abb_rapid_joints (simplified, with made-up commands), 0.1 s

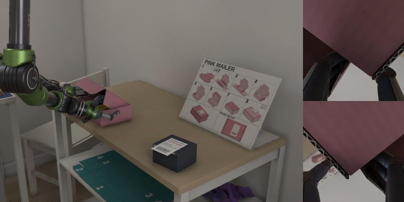R joints -44 -23 86 -75 -61 40, 432 -111 888, 97 22 -10, -13 84 53, 50, tips 0 -40 145, 12 26 146, -12 29 147. L joints -44 -23 86 -76 -60 39, 436 99 892, 96 -25 -10, 16 84 -52, 0, tips 0 7 144, 12 -3 145, -12 -11 147. Torso joints 756. Base. Camera -299 -1475 1481, 53 77 -35, 82 -57 0
T_ROB_R: MoveAbsJ [-44.0,-23.1,86.0,-75.3,-60.7,40.4], v10, fine, tool0;
T_ROB_R: g_MoveTo 50.1;
T_ROB_R: Set_thumb [0.0,-39.6,145.2];
T_ROB_R: Set_index [11.5,25.8,146.2];
T_ROB_R: Set_middle [-11.5,29.4,146.6];
T_ROB_L: MoveAbsJ [-44.2,-22.5,86.0,-76.1,-59.6,39.4], v10, fine, tool0;
T_ROB_L: g_MoveTo 0.0;
T_ROB_L: Set_thumb [0.0,7.5,143.9];
T_ROB_L: Set_index [11.5,-3.5,144.8];
T_ROB_L: Set_middle [-11.5,-11.4,146.8];
Set_torso [756.0];
Set_base [0.0,0.0,0.0];

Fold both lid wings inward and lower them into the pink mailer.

T_ROB_R: MoveAbsJ [-49.5,-25.4,88.1,-73.5,-65.3,41.9], v300, fine, tool0;
T_ROB_R: g_MoveTo 41.1;
T_ROB_R: Set_thumb [0.0,-29.5,145.2];
T_ROB_R: Set_index [11.5,27.4,146.4];
T_ROB_R: Set_middle [-11.5,28.6,146.7];
T_ROB_L: MoveAbsJ [-43.8,-22.4,85.8,-75.4,-59.0,38.8], v30, fine, tool0;
T_ROB_L: Set_thumb [0.0,-10.1,135.4];
T_ROB_L: Set_index [11.5,13.7,134.6];
T_ROB_L: Set_middle [-11.5,18.0,130.6];
Set_base [0.2,0.0,0.0];
